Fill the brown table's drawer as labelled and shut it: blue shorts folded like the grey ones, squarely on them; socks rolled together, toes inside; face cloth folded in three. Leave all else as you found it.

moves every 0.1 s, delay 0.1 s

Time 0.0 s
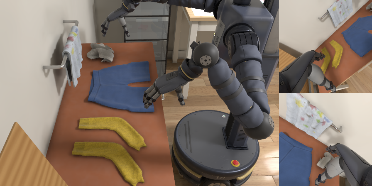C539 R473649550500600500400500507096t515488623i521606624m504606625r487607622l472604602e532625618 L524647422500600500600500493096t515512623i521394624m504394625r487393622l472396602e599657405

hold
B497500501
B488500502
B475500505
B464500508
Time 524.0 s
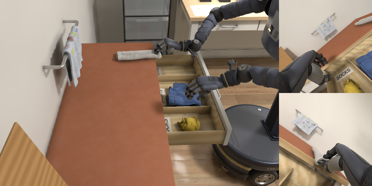C539 R527696584419559493442419495001t516538625i522554627m506553626r488547622l472549609e623669655 L561681472458591502590542495036t515478624i521428625m504428625r488428622l472426609e659625416

R509501500500501499500
R514501501501501498500
R517502500500501498500e504498506
R518503500500501498500
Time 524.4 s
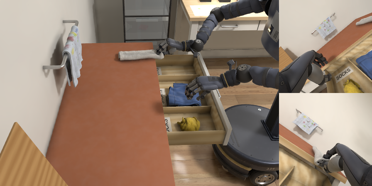C539 R531696584420560494440420495001t517538625i522555627m508553626r488547622l472549609e624669656 L560681472458591502591542495036t515478624i521428625m504428625r488428622l472426609e659625416

R517503501500501497500
R517504501500501495500
R517504500500501494500
R517505500501500494500
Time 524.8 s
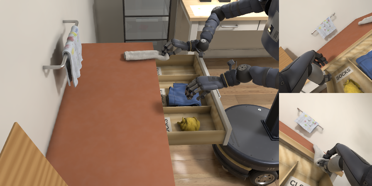C539 R540698584424565495435424497001t517538625i522554627m508553626r488547622l472549609e627669659 L560681472458591502590542495036t515478624i521428625m504428625r488428622l472426609e659625416

R517507501501500493500
R516508500500501493500
R515508500500501493500e502498504
R515508501500500494500e502497504
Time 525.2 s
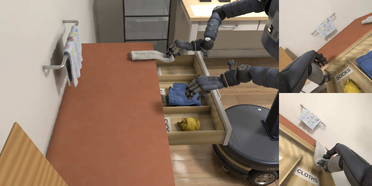C539 R547701584430571496429430496001t517538625i522554627m508553626r488547622l472549609e629669661 L560681472458591502590542495036t515478624i521428625m504428625r488428622l472426609e659625416

R512507500500500495500
R508506500500500496500
hold
hold
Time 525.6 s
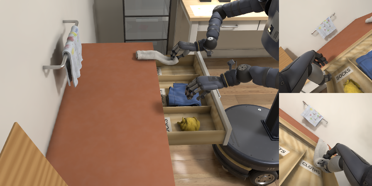C539 R552705585436576496424436496001t517538625i522554627m508553626r488547622l472549609e630668662 L560681472458591502590542495036t515478624i521428625m504428625r488428622l472426609e659625416

R500500500
hold
hold
R502502500500501497500
R504504500501501494500
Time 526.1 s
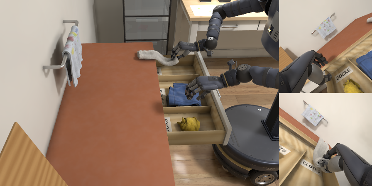C539 R552705585436577497423436496001t517538625i522554627m508553626r488547622l472549609e630668662 L560681472458591502590542495036t515478624i521428625m504428625r488428622l472426609e659625416

R507508500501500491500
R509512500500500487500
R511513500500501484500
R511513500500501483500
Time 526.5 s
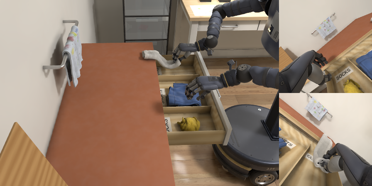C539 R557710585452588498412452497001t517538625i522554627m508553626r488547622l472549609e629667662 L560681472458591502590542495036t515478624i521428625m504428625r488428622l472426609e659625416

R511514500500501483500e493492499
R511514500501501484500
R511514500501500484500
R510514501500500483500
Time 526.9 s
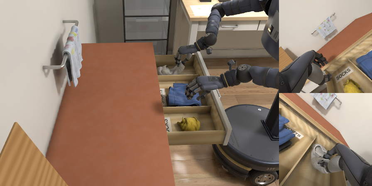C539 R563717585475597500403475497001t517537625i522554627m508553626r488547622l472549609e626665662 L560681472458591502590542495036t515478624i521428625m504428625r488428622l472426609e659625416

R510513501500500483500i497473487m497486493
R510512500500500483500
R511511500500500483500
R511509500500500485500t505544476i497473487
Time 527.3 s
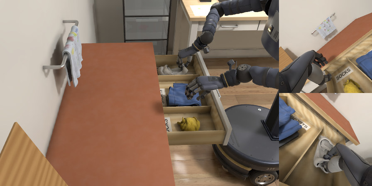C539 R567722585497600500400497497001t516537625i521553627m505553626r488547622l472549609e625664661 L560681472458591502591542495036t515478624i521428625m504428625r488428622l472426609e659625416

R508506500500500489500t505544475m500486493
R505503500500500493500
R503502500m500485493
R501501500500500499500e498497500
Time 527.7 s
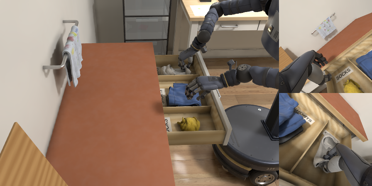C539 R571724585512599500401512497000t516537625i522553627m504552626r488547622l472549609e623663660 L560681472458591502591542495036t515478624i521428625m504428625r488428622l472426609e659625416

Rt505545475
hold
hold
R499497500
R498493500500500501500
